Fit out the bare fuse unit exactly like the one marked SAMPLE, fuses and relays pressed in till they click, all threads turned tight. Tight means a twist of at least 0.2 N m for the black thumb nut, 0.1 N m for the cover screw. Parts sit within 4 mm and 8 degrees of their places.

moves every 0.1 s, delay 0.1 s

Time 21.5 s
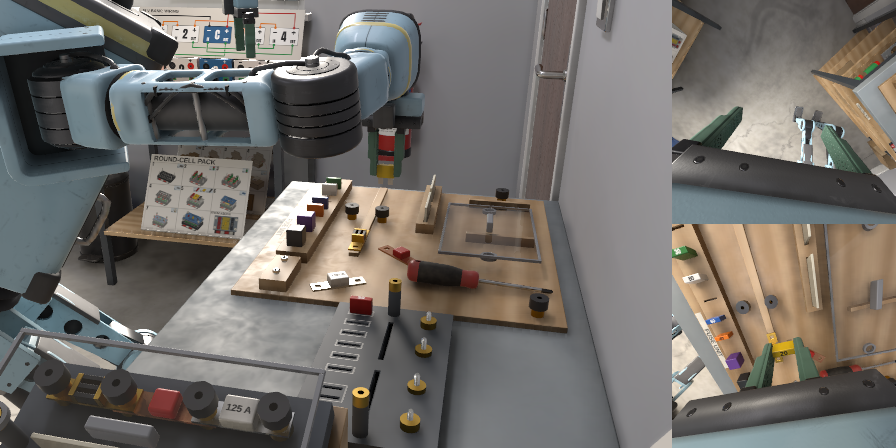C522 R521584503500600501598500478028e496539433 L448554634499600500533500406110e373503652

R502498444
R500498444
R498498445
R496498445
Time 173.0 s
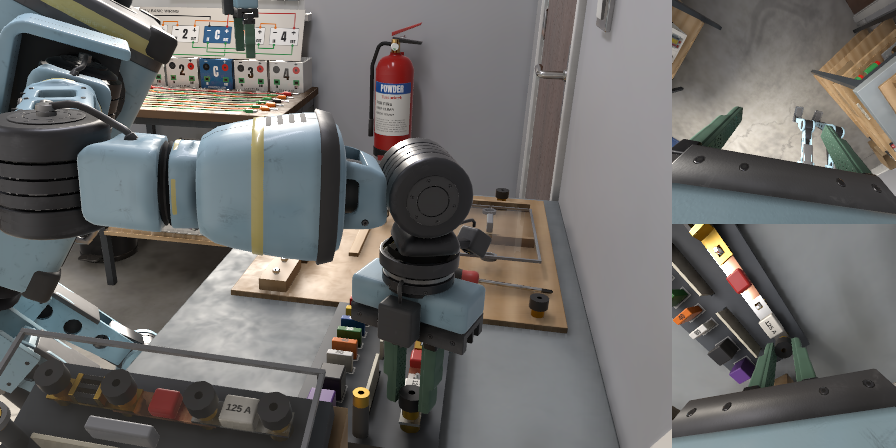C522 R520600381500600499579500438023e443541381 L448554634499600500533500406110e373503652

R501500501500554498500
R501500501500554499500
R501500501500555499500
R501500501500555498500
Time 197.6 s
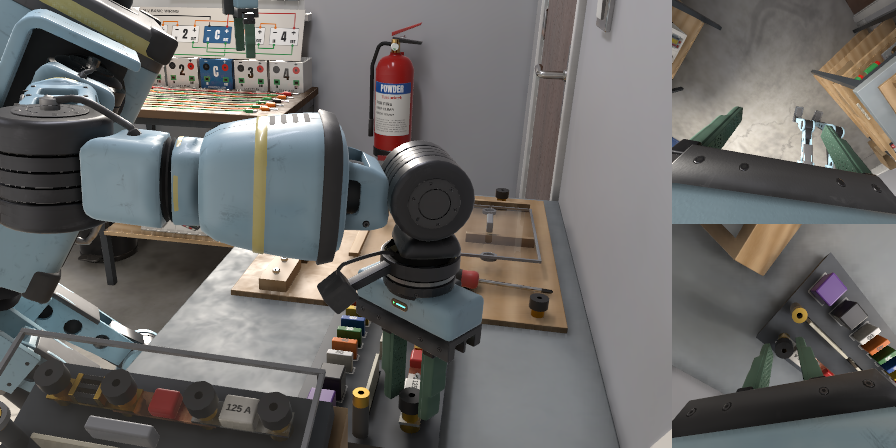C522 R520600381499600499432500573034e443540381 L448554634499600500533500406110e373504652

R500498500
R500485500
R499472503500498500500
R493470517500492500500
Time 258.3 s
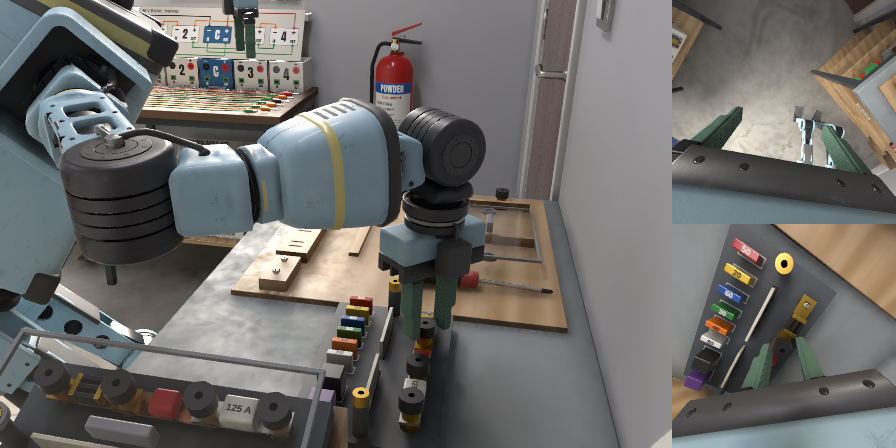C522 R528600413499600500579501561034e456549386 L448554634499600500533500406110e373504652

R500499499500445500500
R499501500500445500500
R500500500500449500500
R500500500500468500500
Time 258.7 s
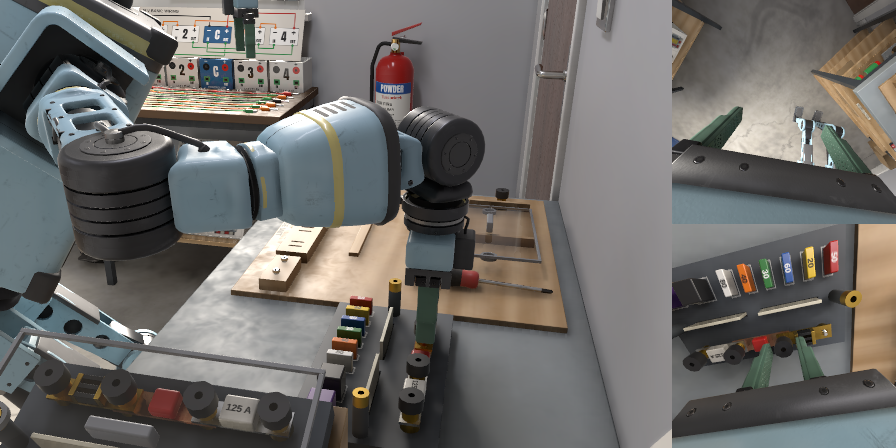C522 R527600413499600500509500600034e455548386 L448554634499600500533500406110e373504652

R500500500500488500500
hold
hold
R500500500500523500487
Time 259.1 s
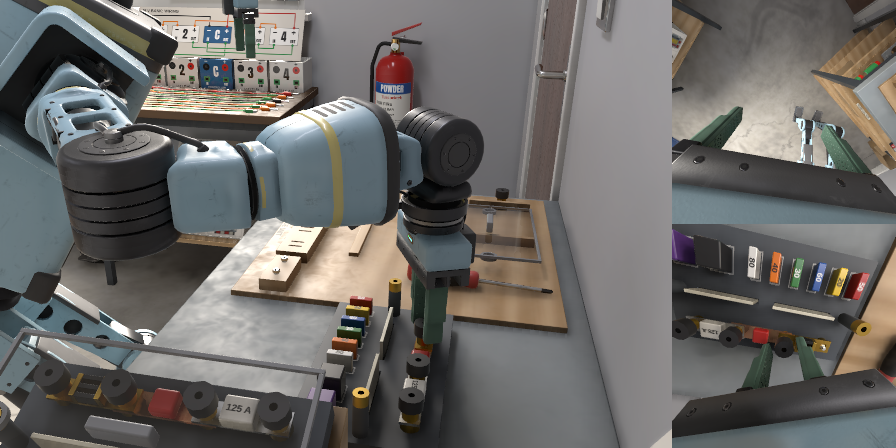C522 R527600413499600500480500598034e455548386 L448554634499600500533500406110e373504652

R500500500500546500500
R500500500500554500500
R501500500500555500500
R501500500500555499500
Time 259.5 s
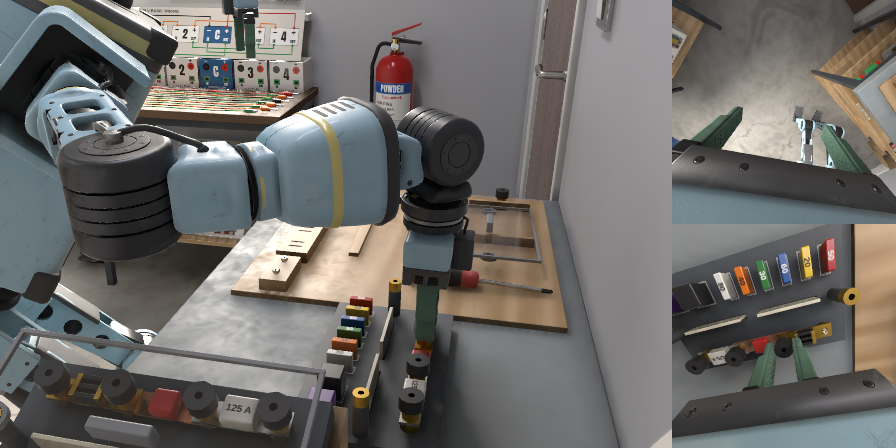C522 R527600413499600500533500594024e455548386 L448554634499600500533500406110e373504652

R501500501500555499500
R501500501500555500500
R501500501500555499500
R501500501500555499500
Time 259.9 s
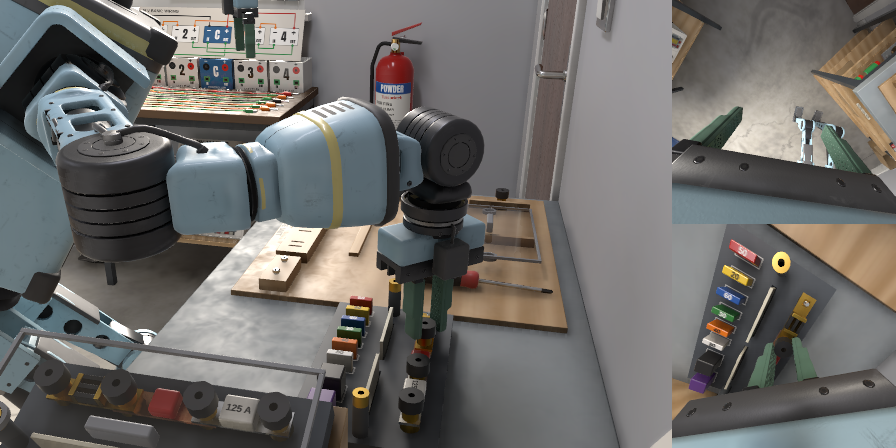C522 R527600413499600500592501540024e455548386 L448554634499600500533500406110e373504652

R501500501500555499500
R502500501500555499500
R502500501500555499500
R502500501500555499500
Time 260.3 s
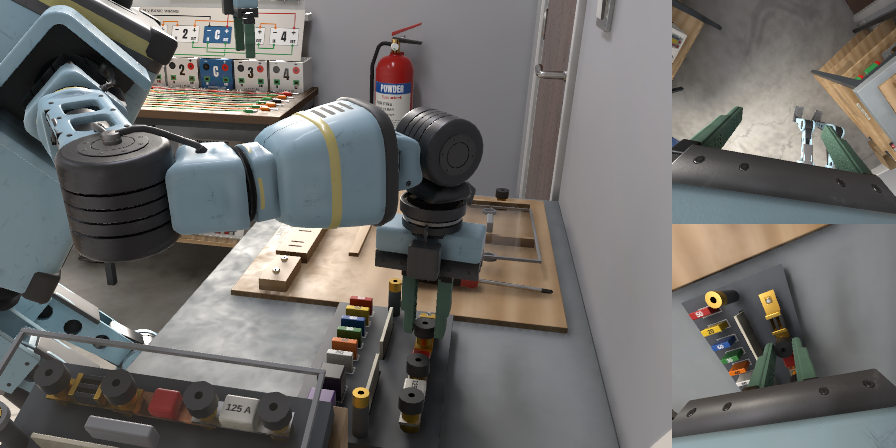C522 R527600413499600500592501460024e455548386 L448554634499600500533500406110e373504652

R503500501500555499500
R503500501499555499500
R503500500499555498500
R503500500499555498500
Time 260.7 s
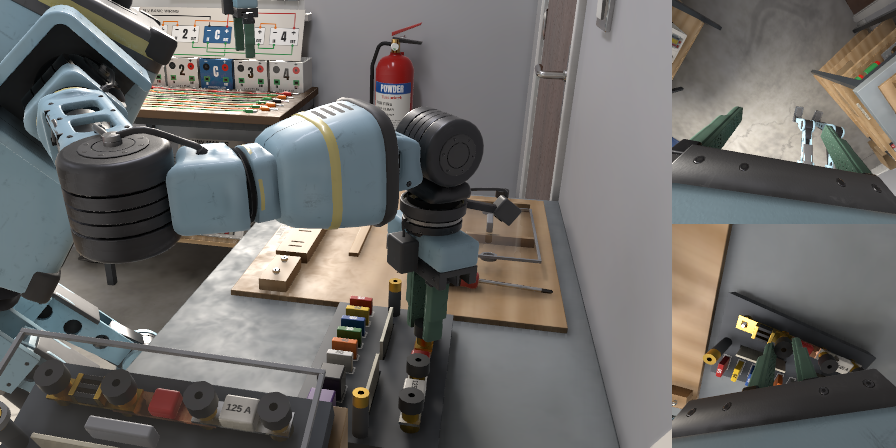C522 R527600413498600500533501406024e455548386 L448554634499600500533500406110e373504652

R503500500500555498500
R503500500500555499500
R503500500499555499500
R503500499499555499500e501497499
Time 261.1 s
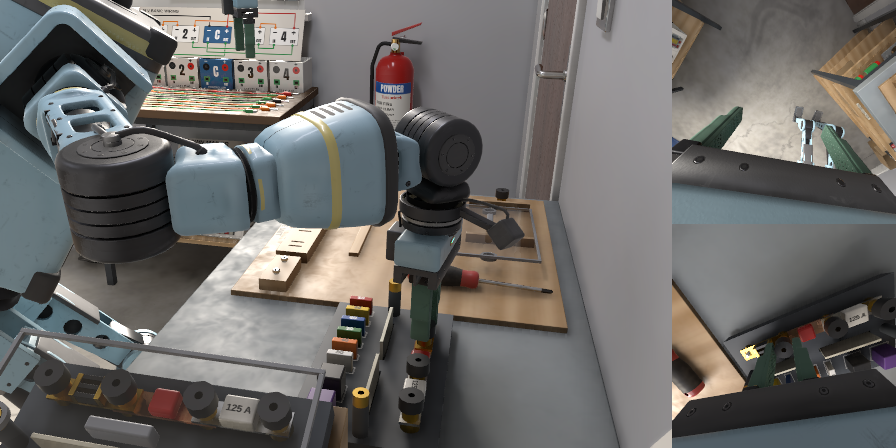C522 R527600413499600500453500412024e455548386 L448554634499600500533500406110e373504652

R503500499499555499500
R502500499499555499500
R502500499499555499500
R502500499499555499500
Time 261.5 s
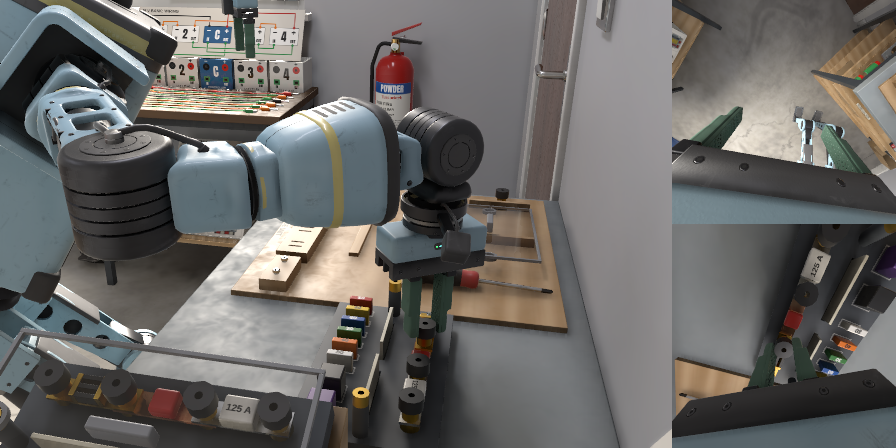C522 R527600413499600500403499474024e456548386 L448554635499600500533500406110e373504652

R502500499499555499500
R502500499499555499500
R502500499500551499500
R501500499500532499500
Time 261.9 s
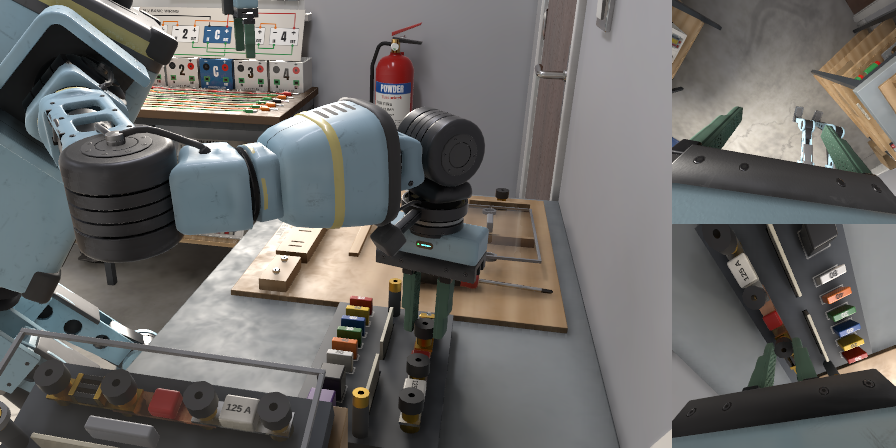C522 R527600413498600500415499553024e456548386 L448554635499600500533500406110e373504652

R501500499500512499500
hold
hold
R501500499500477499510
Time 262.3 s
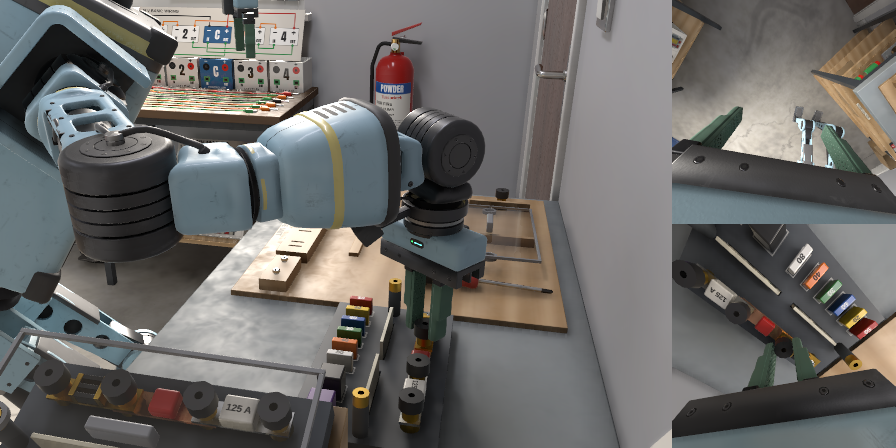C522 R527600413499600500434499575024e456548386 L448554635499600500533500406110e373504652

R501500500500454499500
R501500500500445499500
R500501500500445500500
R500500500500445500500
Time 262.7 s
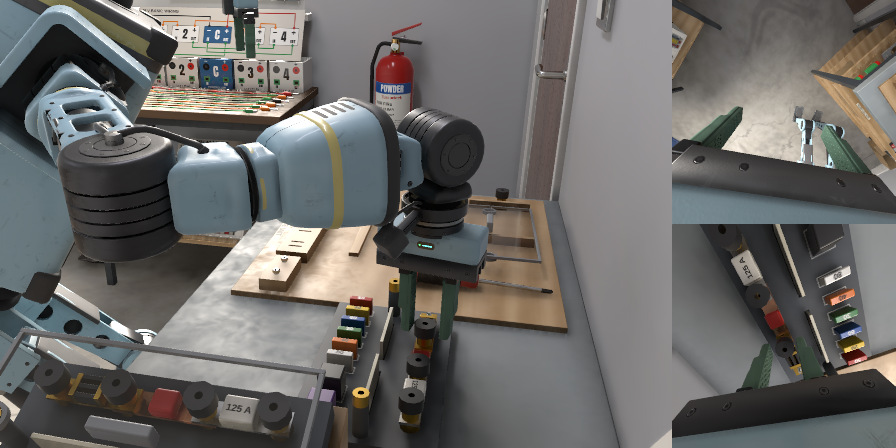C522 R528600413500600500405499531034e455548386 L448554634499600500533500406110e373504652

R500500500501445500500
R500500500501445500500
R500500500500445500500
R500500500500445500500
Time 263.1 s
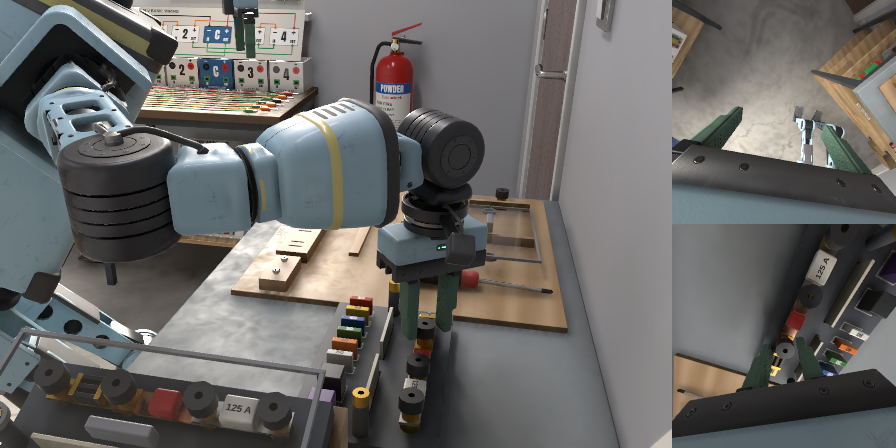C522 R528600413499600501413500451034e455548386 L448554634499600500533500406110e373504652

R500500500501445500500
R500500500501445500500
R500500500500446500500
R500500500500446500500
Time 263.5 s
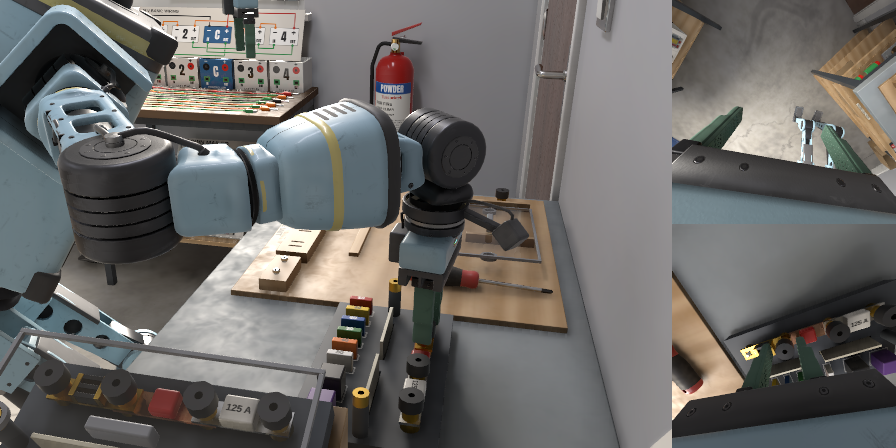C522 R528600413499600501476501403034e455548386 L448554634499600500533500406110e373504652

R500500500501445500500
R500500500501445500500e501497499
R500500500500445500500
R500499499500445500500
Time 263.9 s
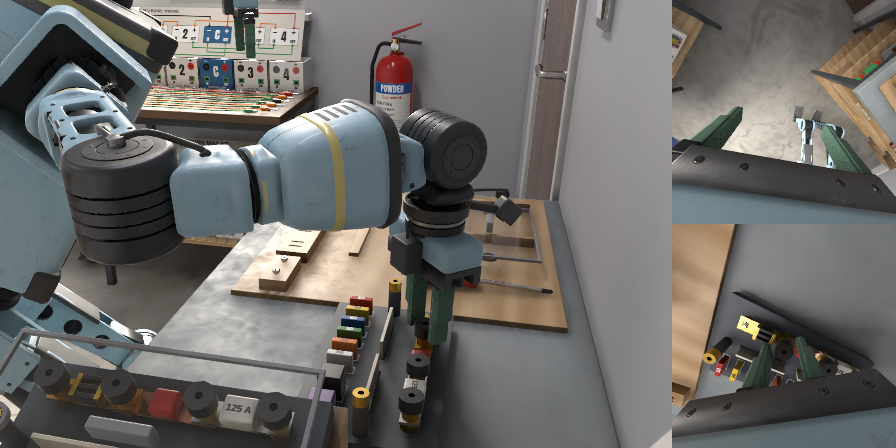C522 R527600413498600501555502416034e456548386 L448554634499600500533500406110e373504652

R499501500501445501500
R500500500501445500500
R500500500501445500500
R500500499500446500500
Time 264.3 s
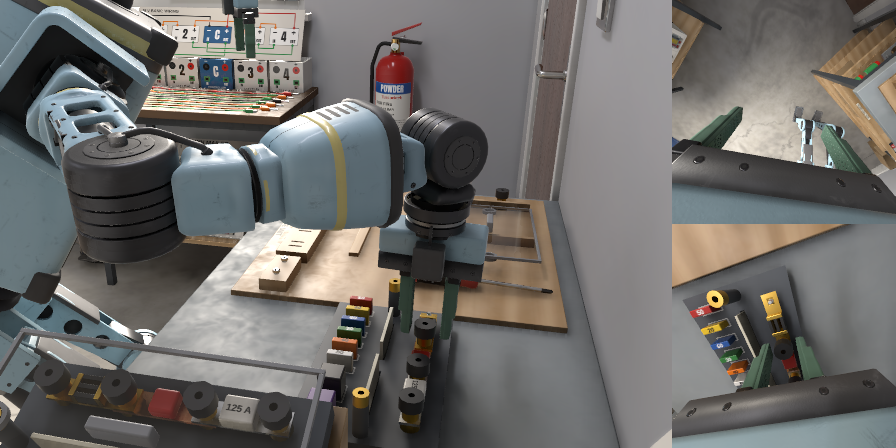C522 R527600413498600501599502484034e456548386 L448554634499600500533500406110e373504652

R500500500500446500500
R500500500501445500500
R500500500501445500500
R500500500500445500500
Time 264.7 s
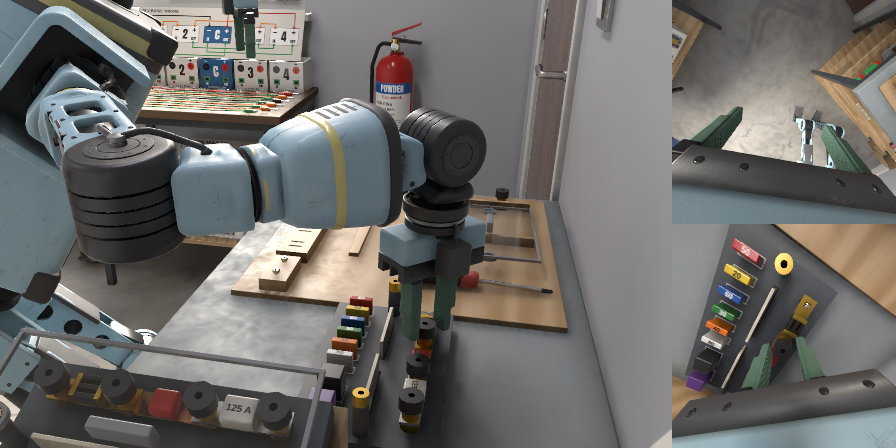C522 R527600413498600500579502561034e456548386 L448554634499600500533500406110e373504652

R500500500500445500500
R500500500501445500500
R500500500501449500500
R500500500500468500500
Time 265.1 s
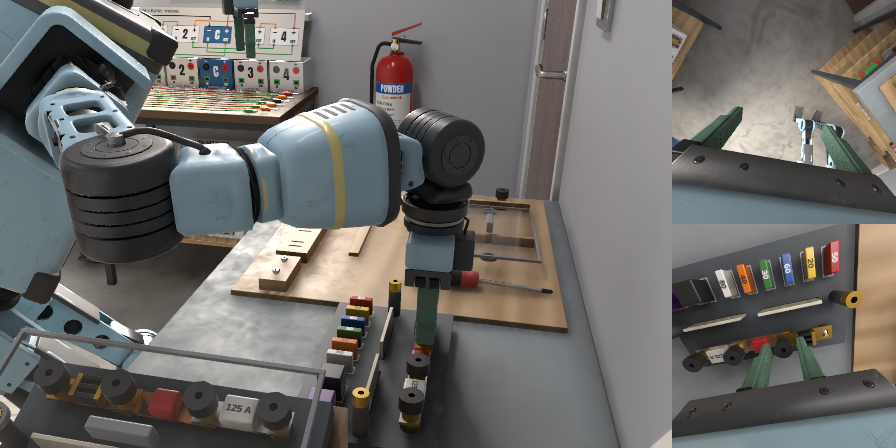C522 R527600413499600500509500600034e456548386 L448554634499600500533500406110e373504652

hold
hold
R500500500500500500500
hold
R500500500500504500487
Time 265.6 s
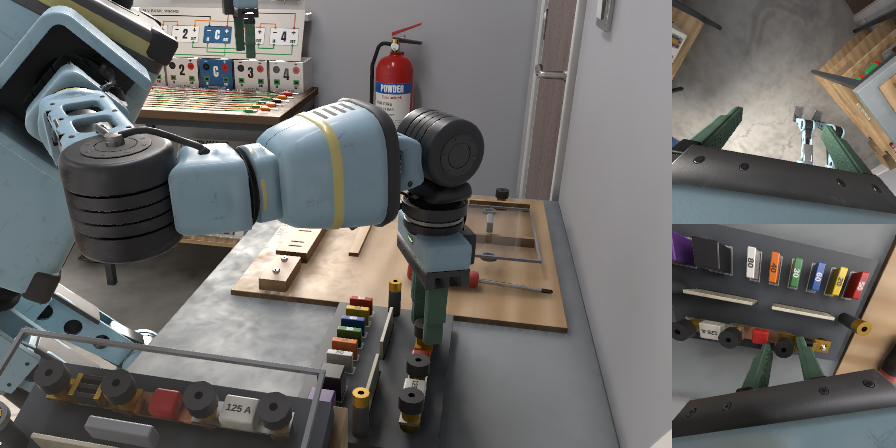C522 R527600413499600500481500598034e455548386 L448554634499600500533500406110e373504652

R500500500500523500500
R500500500500543500500
R500500500500553500500
R500500500499555500500
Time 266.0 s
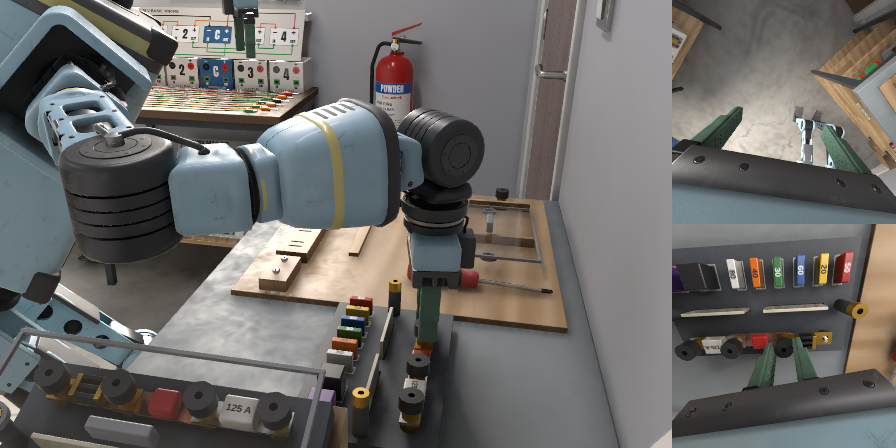C522 R527600413499600500514500599024e456548386 L448554634499600500533500406110e373504652

R500500500499555500496
R500500501500555499500
R501500501500555499500
R501500501500555499500
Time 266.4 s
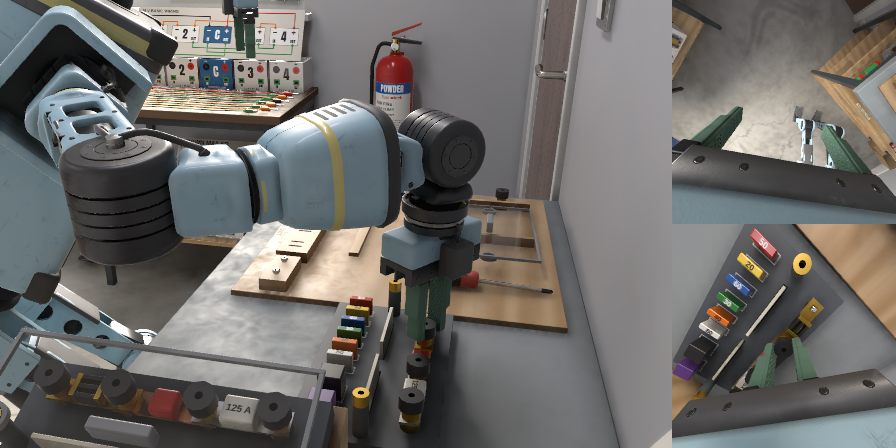C522 R527600413499600500582501557024e455549386 L448554634499600500533500406110e373504652

R501500501500555499500
R501500501499555499500
R502500501499554499500
R502500501500554499500
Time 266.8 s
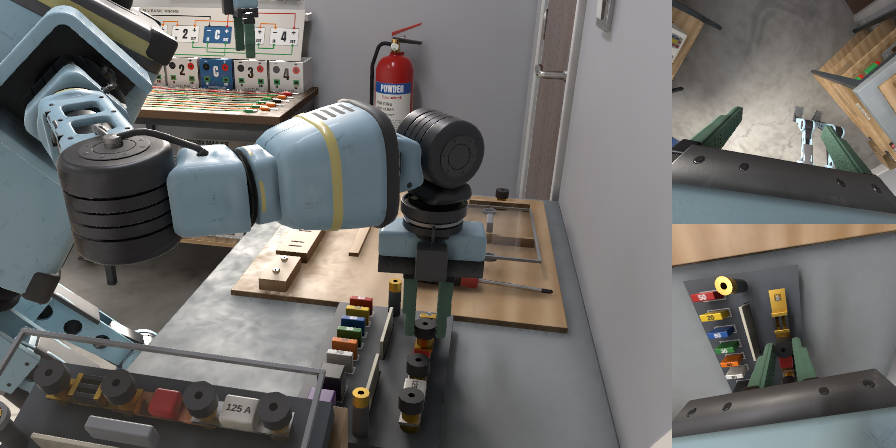C522 R527600413499600500598501479024e455549386 L448554634499600500533500406110e373504652

R502500501500555499500
R502500501500555498500
R503500501499555498500
R503500501499555499500
